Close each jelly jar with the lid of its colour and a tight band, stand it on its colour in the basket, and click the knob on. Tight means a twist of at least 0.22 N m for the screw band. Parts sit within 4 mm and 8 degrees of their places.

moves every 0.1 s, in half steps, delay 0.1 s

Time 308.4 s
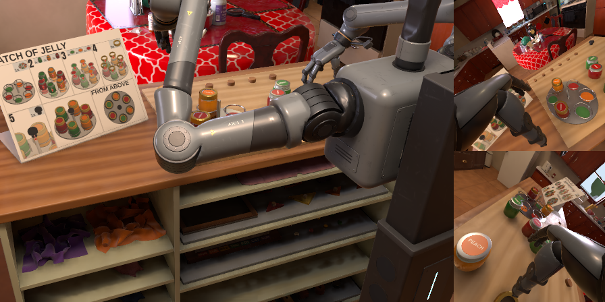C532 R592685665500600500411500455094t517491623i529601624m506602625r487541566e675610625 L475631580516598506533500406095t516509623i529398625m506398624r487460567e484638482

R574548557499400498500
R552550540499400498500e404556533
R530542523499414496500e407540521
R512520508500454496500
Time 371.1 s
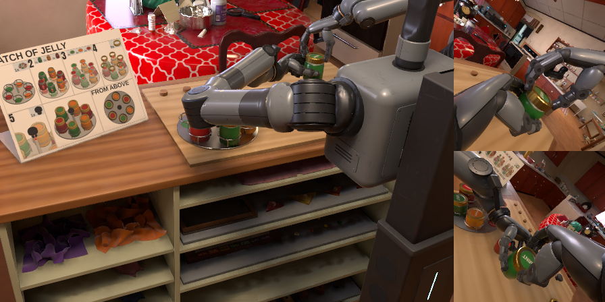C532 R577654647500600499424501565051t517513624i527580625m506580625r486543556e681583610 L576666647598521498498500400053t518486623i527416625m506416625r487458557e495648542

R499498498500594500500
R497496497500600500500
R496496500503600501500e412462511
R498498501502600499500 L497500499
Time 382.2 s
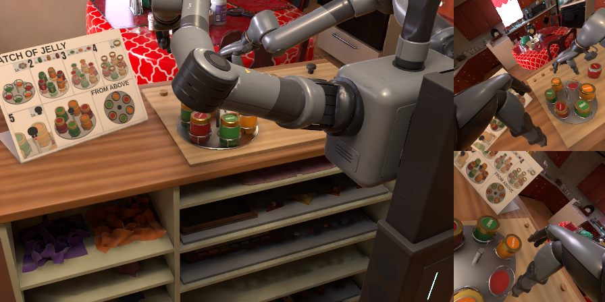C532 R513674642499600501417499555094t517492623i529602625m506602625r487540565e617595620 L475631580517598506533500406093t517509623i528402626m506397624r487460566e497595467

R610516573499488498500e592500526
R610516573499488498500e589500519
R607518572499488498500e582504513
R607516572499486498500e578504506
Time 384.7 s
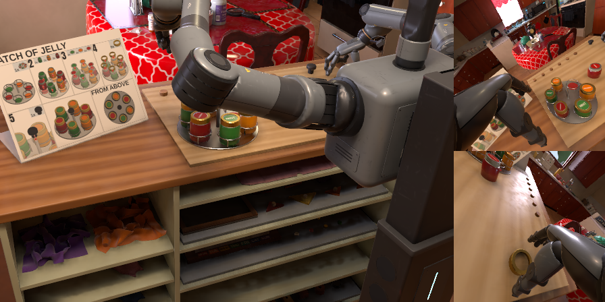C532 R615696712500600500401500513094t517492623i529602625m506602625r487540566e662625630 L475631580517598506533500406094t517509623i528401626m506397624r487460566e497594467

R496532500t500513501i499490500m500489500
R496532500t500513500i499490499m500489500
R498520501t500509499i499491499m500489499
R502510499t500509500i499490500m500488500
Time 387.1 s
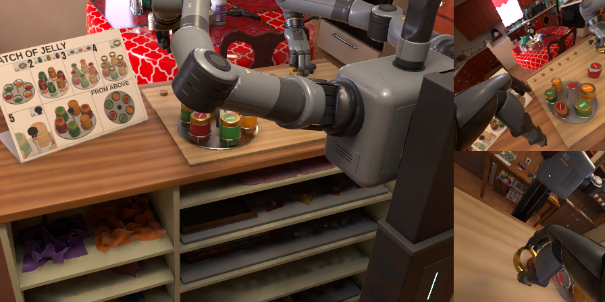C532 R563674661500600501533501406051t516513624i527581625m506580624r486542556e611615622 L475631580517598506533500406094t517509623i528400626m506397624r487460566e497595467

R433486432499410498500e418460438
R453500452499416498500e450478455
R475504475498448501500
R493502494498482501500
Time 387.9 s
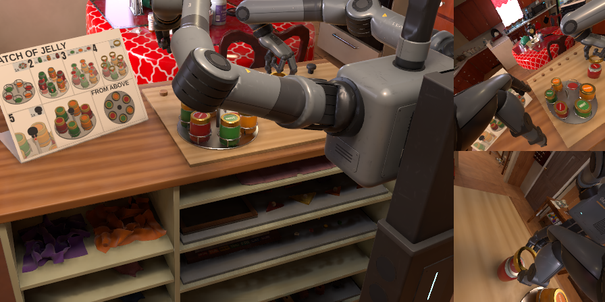C532 R550672648500600500584500446051t516513624i527580625m506580624r486542556e599610612 L475631580517598506533500406094t517509623i528400625m506397624r487460566e497595467

hold
hold
Rt504530494r500501500
hold
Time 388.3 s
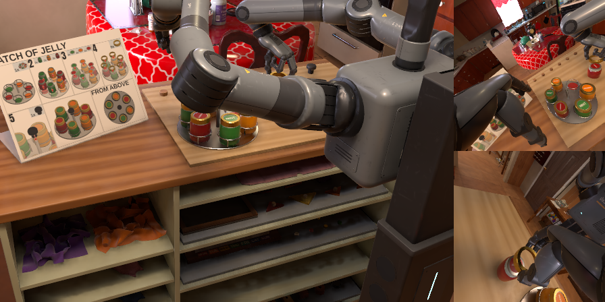C532 R550672648500600500584500446051t516513624i527580625m506580624r486542556e599610612 L475631580517598506533500406094t517509623i528400625m506397624r487460566e497595467

R502514499
R504540499
R506552500
R503546501
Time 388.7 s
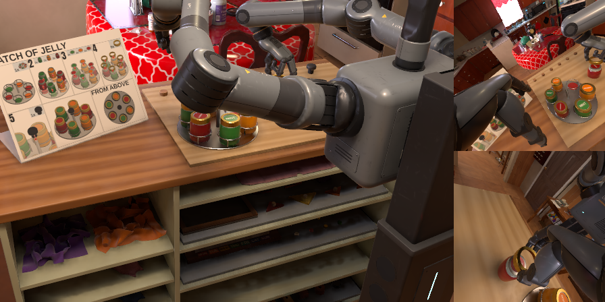C532 R550678647500600500584500446051t517513624i527581625m506580624r486543556e599613613 L475631579517598506533500406094t517509623i528400625m506397624r487460566e497595467

R500534500503500501500
R499522498
R502510499
hold
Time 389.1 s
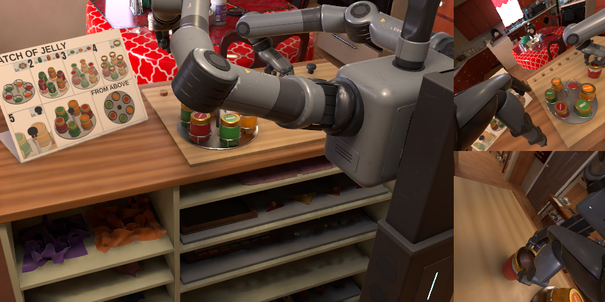C532 R550684647500600501584501446051t518513624i527580625m506580624r486543556e599615613 L475631580517598506533500406094t517509623i528400625m506397624r487460566e497595467

R500506500
hold
hold
R500498500
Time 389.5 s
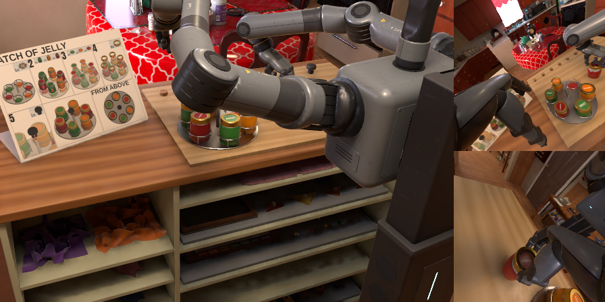C532 R550684647499600501584501446051t518513624i527580625m506580624r486543556e599615614 L475631580517598506533500406094t517509623i528400625m506397624r487460566e497595467

R500490500
R499492498t501530493m500485497
R499498498
R499504498e492498495
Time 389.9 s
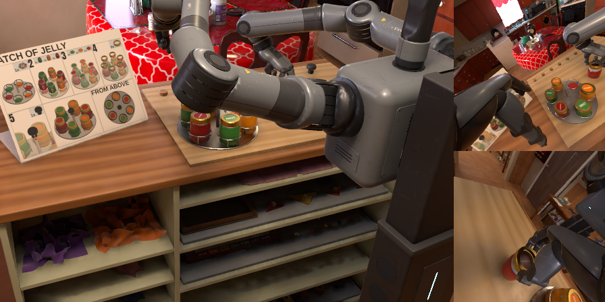C532 R550683647500600501584501446051t517513624i527580625m506580624r486543556e600614614 L475631580517598506533500406094t517509623i528400625m506397624r487460566e497595467

R500508500
R500508500
hold
R500504500
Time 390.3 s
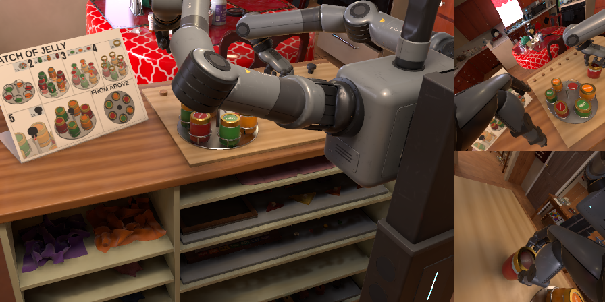C532 R550685647500600501584501446051t516513623i527580625m506580624r486543556e599615613 L475631580517598506533500406094t517509623i528400625m506397624r487460566e497594467

hold
hold
hold
R502504499500514500500
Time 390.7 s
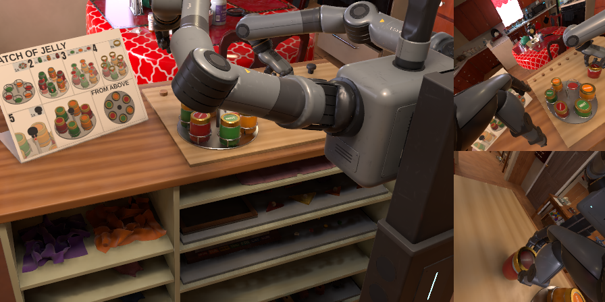C532 R550685647500600501584501446051t516513623i527580625m506580624r486543556e599615613 L475631580517598506533500406094t517509623i528400625m506397624r487460566e497594467

R502510499500534500500t504530494i499485498
R501510502498564501500
R500506500499588503500e520506518
R500508500501598502500 Le500500500
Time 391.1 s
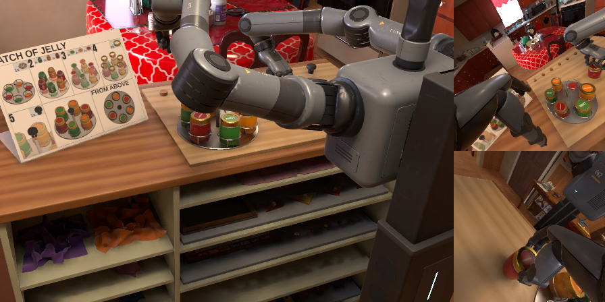C532 R550686647500600500560500420051t517513623i527580625m506580624r486543556e599618613 L475631579517598506533500406094t517509623i528400625m506397624r487460566e497594467

R501510502500602500500e584488555
R501510502499602503500e617500568
R499508503500602504500e626502560
R499508503501602502500e618484540
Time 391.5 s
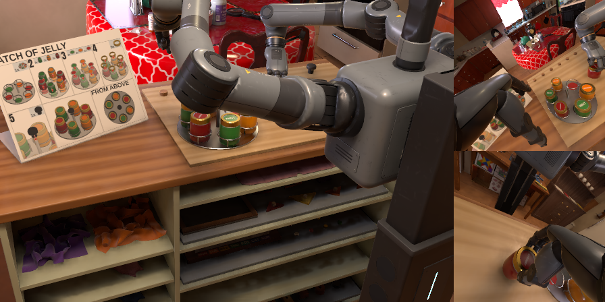C532 R550686647501600501479501402051t517513623i527580625m506580624r486543556e622615627 L475631579517598506533500406094t517509623i528400625m506397624r487460566e497595467

R499508503501602502500e605470526
R499508503501602502500e596452510
R500508504501602504500e578438497
R500508504501602504500e552424486
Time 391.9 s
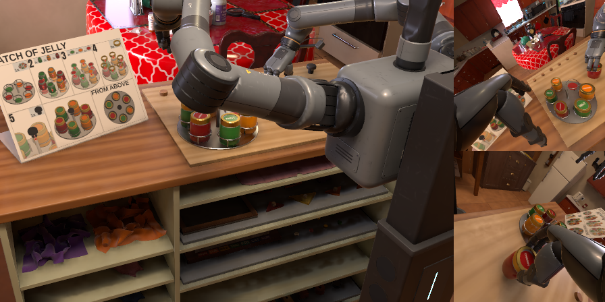C532 R550686647501600500423501436051t518513624i527580625m506580624r486543556e638609630 L475631579517598506533500406094t517509623i528400625m506397624r487460566e497595467

R498508501501600502500e512400470
R497508497499594503500e456378446
R498508494499586503500e395366412
R501504502501562502500
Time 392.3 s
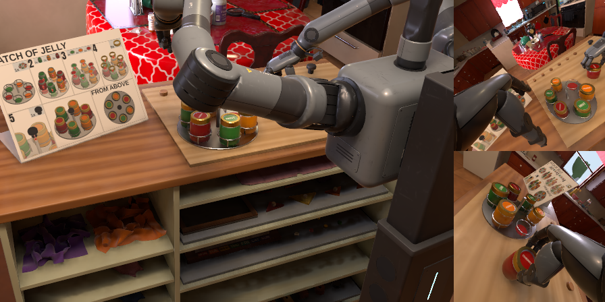C532 R550686646500600499401500511051t516512623i527580625m506579624r486543556e634580618 L476631580516598506533500406094t517509623i528400625m506397624r487460566e497595467

R502502506502530499500
R502502506
hold
hold
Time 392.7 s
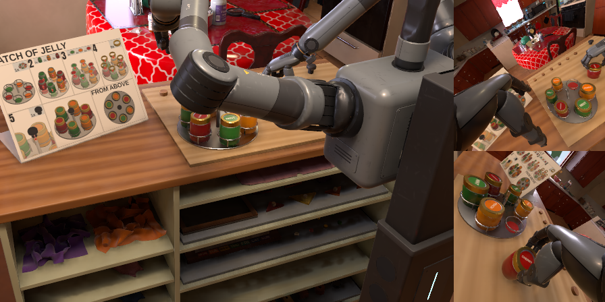C532 R550686647500600499403500525051t517512624i527580625m506579624r486543556e626575612 L475631579517598506533500406094t517509623i528400625m506397624r487460566e497595467

R503504501
hold
R502500499500494500500 L503502503501500497500
R507480497500472500500 L524510523503504486500
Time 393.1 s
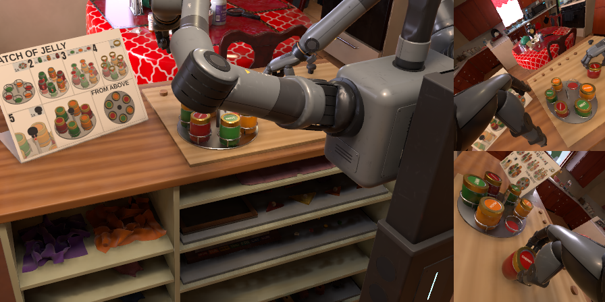C532 R550686647500600499403500524051t517512624i527580625m506579624r486543556e626575612 L475631579517598506533500406094t517509623i528400625m506397624r487460566e497595467

R516454498499446498500 L549520543507508474500
R531436507502430499500 L565526556510510470500
R547430512501420502500e602586542 L571526560510510470500
R553428505500412500500e554560522 L573530562509510469500
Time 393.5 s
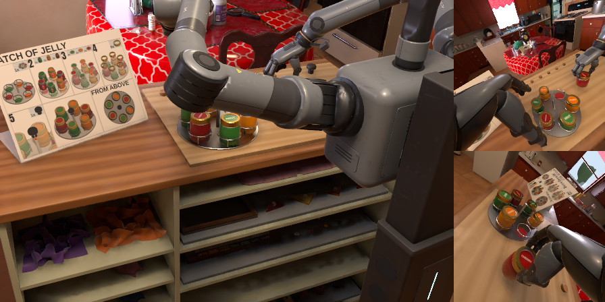C532 R556675647501600500403501474051t517512624i527580625m506579624r486543556e653591625 L489636591538592510526500404095t517509623i528400625m506397624r487460566e491598474

R555424498497400499500e517542515 L577534566508510465500
R559426498497394499500t501531494i499485498e490528513 L582538573509510462500
R561430498497390499500e471512507 L588538577509510462500
R559440498497390499500e457506506 L593538578507510463500
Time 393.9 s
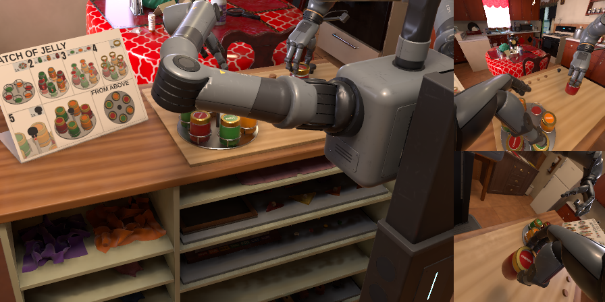C532 R569660647500600501450501414051t516513624i527580625m506579624r486543556e653597627 L508644607562578511518499402095t517509623i528400625m506397624r487460566e483607488

R548456496499390498500e448506505 L593538578507510463500
R533472496499394496500e443508503 L590538577507510463500
R514486497499400496500e440506500 L588540577506510461500
R501494497500408496500e443502497 L591540578504510462500
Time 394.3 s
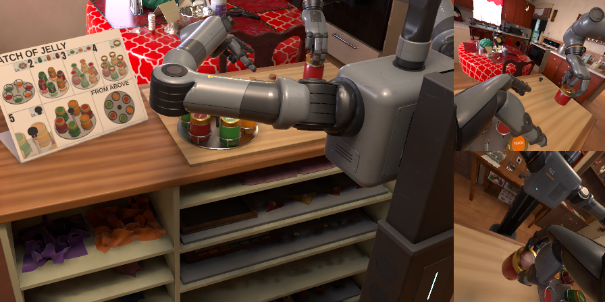C532 R577654647499600500526500403051t516513624i527580625m506579625r486543556e643599628 L528651625582556507509499400095t517509623i528400625m506397624r487460566e479621508

R499496498501412497500e450488492 L593540578504510462500
R499494498499410498500t504531494i499485498e456464481 L596540574504510460500
R499494498501412497500e465456477 L600540568502508461500
R499494496502426499500e480464482 L605538560500508468500
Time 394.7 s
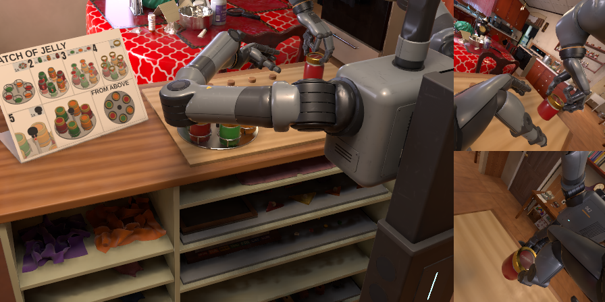C532 R577654647500600500580500440051t516513624i527580625m506579625r486543556e634594625 L550659641596529501501500400095t517509623i528400625m506397624r487460566e486641529

R500496496500458500500 L611534543501504480500
L608528524
L594522509
L565514501
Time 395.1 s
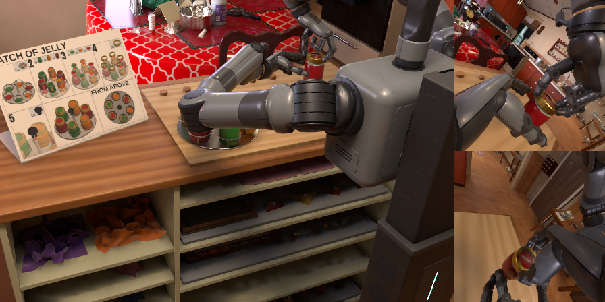C532 R577654647499600500589500455051t517513624i527580625m506579625r486543556e633592624 L573665648598521498498500400095t517509623i528400625m506397624r487460566e494649540

L529506497
hold
L497500499500500500500
hold
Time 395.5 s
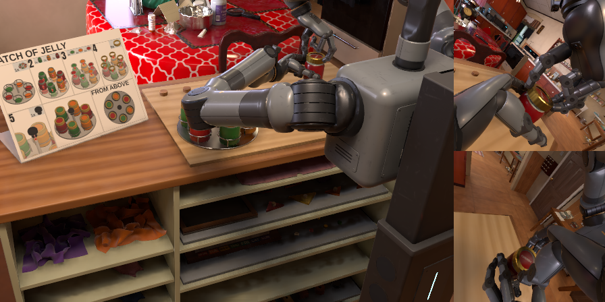C532 R577654647500600500589500455051t517513624i527580625m506579625r486543556e633591624 L576666647598521499499500400095t517509623i528400625m506397624r487460566e494648542

hold
R500498500502502499500 Lt500492501i500502499m500505500
L499500498500502500500t500486501i499507499m500511500e500494504
Lt500486500i499508499m500513500e501498504
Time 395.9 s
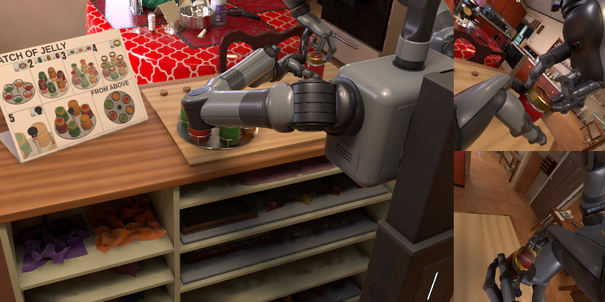C532 R577654647500600501589500454051t517513624i527580625m506579625r486543556e633592624 L576666647598521498498500400083t517502624i528404626m506402624r487460566e494648542

Lt500489500m500513500
L502498499t500488500i499507499m500512500
R502498499500508500500 Li499511500m500512500
R502498499500544500500 Li499512500m500498500
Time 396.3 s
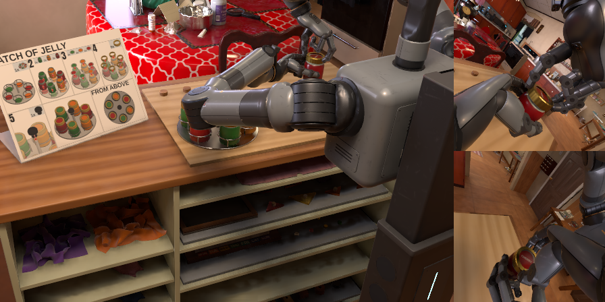C532 R577654647500600501589500454051t516513624i527580625m506579624r486543556e633591624 L576666647598521498498500400059t517489624i527412625m506414624r487460566e495648542

R500498500500580500500e507502502 Lt500501500i500503500m500501500
R501500502501598502500 Lt501489499i500502500m500505499r500500499
R503498501501602502500e536494503 Lt502477496i500508499m500512498r500500497
R504498500499602503500 Lt503470494i499513499m500515497
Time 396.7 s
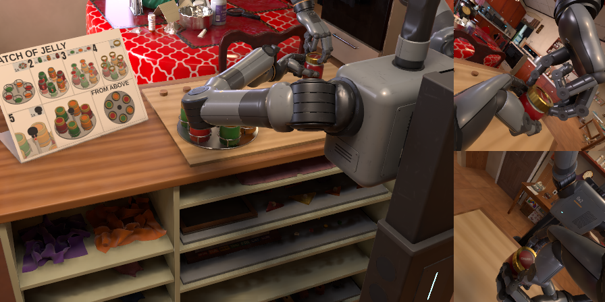C532 R577654647500600501540501408051t516513624i527580625m506579624r486543556e637592625 L576666647598521498498500400055t516487623i527416625m506415624r487459565e495648542

R502498499499602503500 Lr500500497
R502500499500604500500e589514508 Lt503471494i499515499m500517497r500500497
R503498501500604500500e601524506
R503498503501602502500 Lr500500497
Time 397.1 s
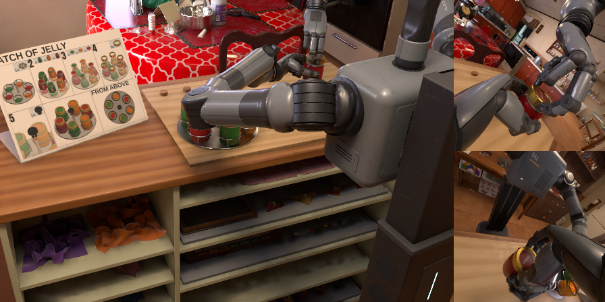C532 R577654647501600500465501406051t516513624i527580625m506579624r486543556e654594626 L576666647598521498498500400054t515486623i527417625m506415624r487459561e495648542

R503498501501602504500e593484474
R502496499501602504500 Lt505471494r500499497
R502496499501600502500e576470458
R502496499501596502500
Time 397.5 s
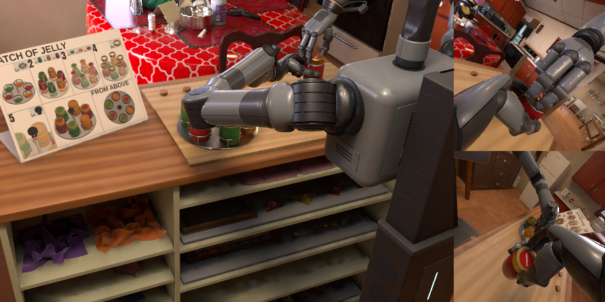C532 R577654647501600500410501456051t516513624i527581625m506580625r486543556e672589619 L576666647598521498497500400054t517486624i527416625m506415625r487459558e495648542

R501496502501592502500 Lr500499499
R500498500501584502500e534466461
R501498497501576502500
R501496497503570501500
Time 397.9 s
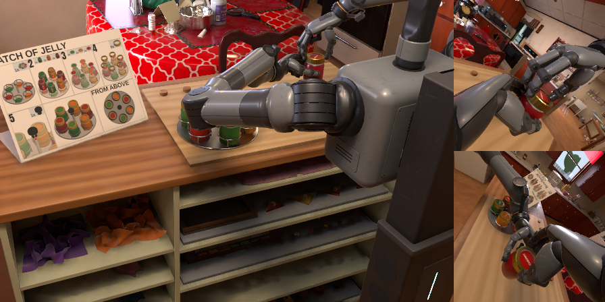C532 R577654647501600499402501519051t517513624i527581625m506579625r486543556e680582611 L576666647598521498497500400054t518486624i527416625m506416625r486458557e495648542

R499496496503568501500e508486486
R499498496501568502500e507510502
R499498498501570502500e502522512 Lt501470494
R500498500500582500500
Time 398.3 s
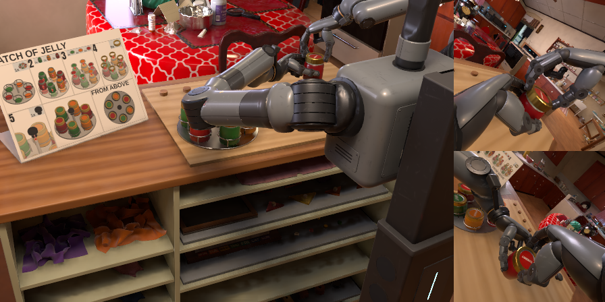C532 R577654647500600499425501566051t517513624i527581625m506580625r486543556e681583611 L576666647598521498498500400054t518486624i527417625m506416625r486458557e494648542

R499498498500594500500
R497496497501598502500
R497496497501600502500e413464513
R497496499500602500500
